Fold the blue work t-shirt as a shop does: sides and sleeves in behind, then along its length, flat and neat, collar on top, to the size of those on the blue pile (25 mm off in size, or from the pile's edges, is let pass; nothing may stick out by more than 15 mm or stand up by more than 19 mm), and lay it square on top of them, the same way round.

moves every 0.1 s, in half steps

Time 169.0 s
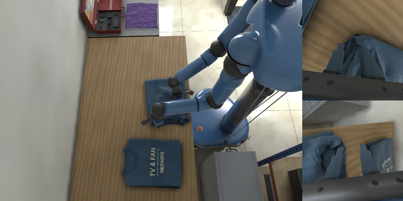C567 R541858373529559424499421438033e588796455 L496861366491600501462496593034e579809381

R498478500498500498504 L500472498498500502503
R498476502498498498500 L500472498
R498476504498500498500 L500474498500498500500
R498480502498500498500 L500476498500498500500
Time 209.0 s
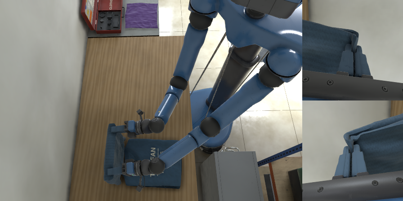C567 R443797335404528498528596499007e531806405 L442796284403521490479402500007e565787336

R522508500501500497500 L521508498499500498500
R524510499498500496500 L524510499499502498500
R527512500498500496500 L527512500501502497500
R529514499501500497500 L529512499501500497500
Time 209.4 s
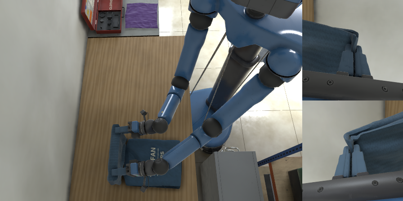C567 R448799335405530498530595499007e533807406 L447799283403523491477403501007e568792336

R530516498500500496500 L531514500500502496500
R531516500500500496500 L531516500500502496500
R533518499500498496500 L533518499501502497500
R535520498499498494500 L535520498500502496500
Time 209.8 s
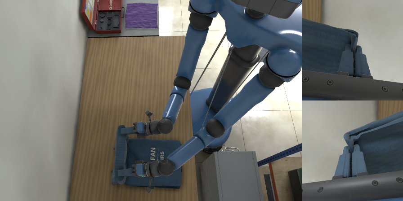C567 R455803335406534498534594499007e536809407 L454803283404526492473404501007e573797337

R536522500499500494500 L533520499500502496500
R536522500499500494500 L534524501502502495500
R534524501500500491500 L536526500502502495500
R535526498500498491500 L535524498500502496500
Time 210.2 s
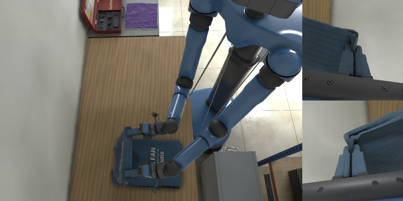C567 R463808334408539497539592499007e539811409 L462808283405531494469405501007e578802338

R535528498500498491500 L535528498499502494500
R534528501500498491500 L536528500501502493500
R534530501499498489500 L534530501502502495500
R534532501499500489500 L533530499502504495500
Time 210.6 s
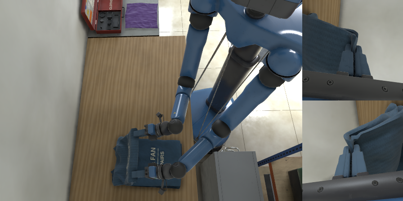C567 R471815334411546495546589499007e542813411 L470815283406535495465406501007e583806339

R535532498499500489500 L533530499501504493500
R535532498499498489500 L533530499501502493500
R534530501497498490500 L534532501501502493500
R534530501497498490500 L536530500501502493500
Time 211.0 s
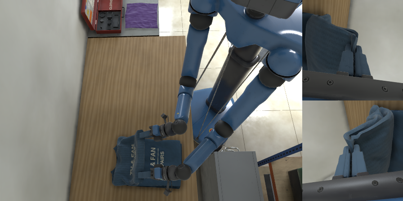C567 R478822334415553494553585499007e545814412 L477822283408540497460408501007e587809340

R534528501499498489500 L536530500501502493500
R533528499499498489500 L533528499501502493500
R532528497499500489500 L531526500
R533528499500500491500 L531528500502502495500
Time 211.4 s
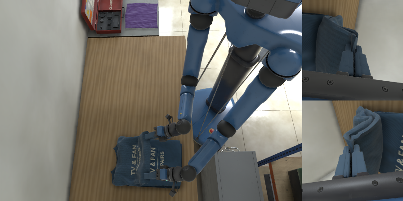C567 R486829334420559493559581499007e547815414 L485828282410544499456410501007e591812342

R531526500498498492500 L530526498501502493500
R530524501498498492500 L530524498499502494500
R529522499498498492500 L530524501501502493500
R527522500498500492500 L527522500
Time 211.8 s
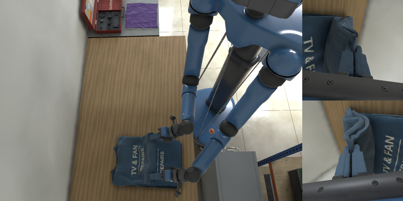C567 R492834334423563491564577499007e549817416 L491834282413549501451413501007e594814342

R524522499498500492500 L524522499500500496500
R522520500499498494500 L524520499500500496500
R522516500499498494500 L521516498500500496500
R521514501499500494500 L518514500500500496500
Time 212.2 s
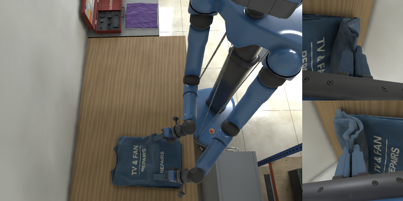C567 R498839333426567490567574498007e550817417 L497839282414551501449414501007e597816343

R516514501500500496500 L516514501500502496500
R513512500500500496500 L513512500501502497500
R509506500 L509506500
hold
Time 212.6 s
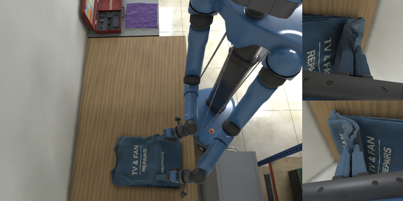C567 R500841333428569490569572498007e551818417 L499841282415553502447415502007e598816344

hold
hold
hold
hold
R500500500
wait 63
R503500501500498500500 L503502501
R507502501 L506504499501498497500
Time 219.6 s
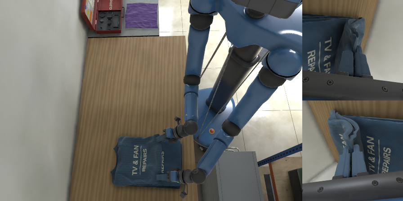C567 R500841333428569490569572498007e551818417 L499841282415553502447415502007e599816344

R511506499499498498500 L511506499
R513508500 L512506501
R513508500498500496500 L513508500
R515508499 L515508499
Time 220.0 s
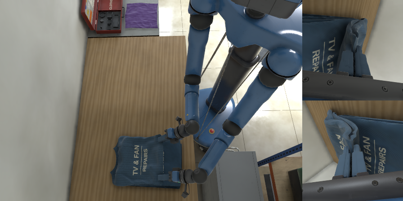C567 R503843333429570488570571498007e551818418 L502843282416554501446416501007e600817345

R518510500501498497500 L518510500501502497500
R518512500501498497500 L519512502
R518512500498500496500 L521514501501500497500
R521512501498500496500 L520512499
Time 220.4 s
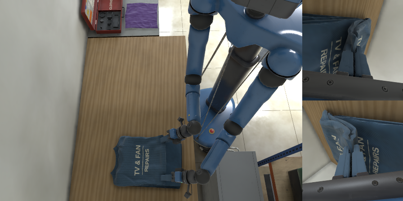C567 R506845333430571488571570499007e553819419 L505845282416555502445416501007e602818346

R522512500 L520512499499500498500
R522514500500500496500 L522514500
R522514500 L522514500501500497500
R522514500 L521512498
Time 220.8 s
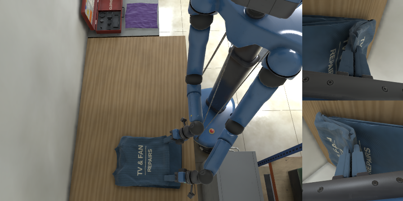C567 R512849333432573488573568499007e554819419 L511849282417556502444417501007e604819347

R522514500499500498500 L521512498498500496500
R522512500500500496500 L522512500
R520512499 L521512501501500497500
R520510499 L520512499
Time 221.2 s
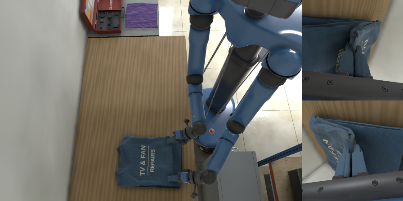C567 R516852333434574488574567498007e555819419 L515852282418557502443418501007e606820348

R520510499499498498500 L520512499
R518510500 L518510500499500498500
R515510499501500497500 L513508500
R513508500 L513506500501500497500
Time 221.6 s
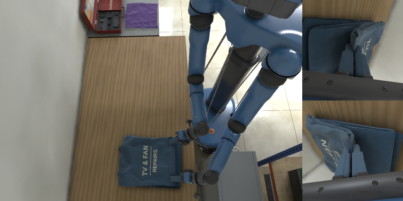C567 R520854333434574487575566499007e556819420 L519854281419558502442419501007e608821349

R512504501499500498500 L512506501
R509504500 L509504500
L504502500
hold
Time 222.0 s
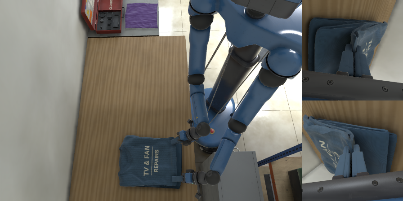C567 R522856333435575487575566499007e557819420 L521855281419559502441419501007e609821349

hold
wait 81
R504500500 L504502500
R507502501 L506504499498500501500
R510504502 L508504498
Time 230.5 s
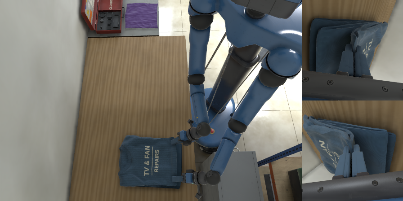C567 R522856333435575487575566499007e557819420 L521856281419559502442419501007e609822349

R512506501 L511504499
R511508499501500502500 L512506501
R511508499 L511508499501500502500
R512508501499500503500 L511510499
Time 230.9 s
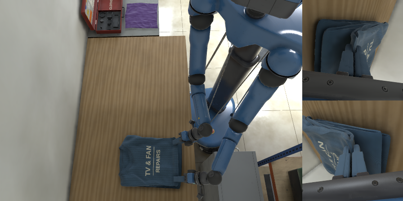C567 R525857333434574488575567499007e558819420 L523857281418558502442418501007e610822350

R511510499 L511512499499500503500
R509512500 L509512500
R507510501500500500500 L507510501
R504508500 L504506500
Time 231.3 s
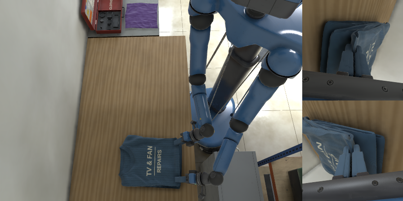C567 R527860333433573487574568498007e559819420 L525860281418557502443418502007e611822351

R504506500500500500500 L504506500
hold
R503500501500500500500
hold
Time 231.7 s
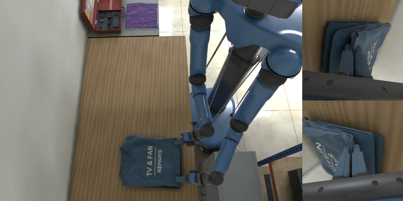C567 R527861333432573487573568498007e559819419 L526861281418557502443418502007e611822351

hold
L500498500501500502500
hold
hold
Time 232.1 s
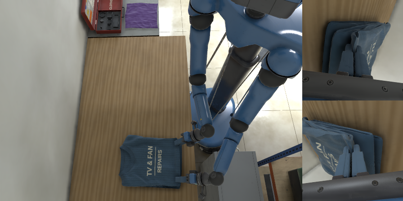C567 R527861333432573488573568498007e559819419 L526861281417556502444417502007e612822351

hold
R500498500501500502519 L500500500500500500518
L502500499501500502500
L503498501
R503500501499500503500
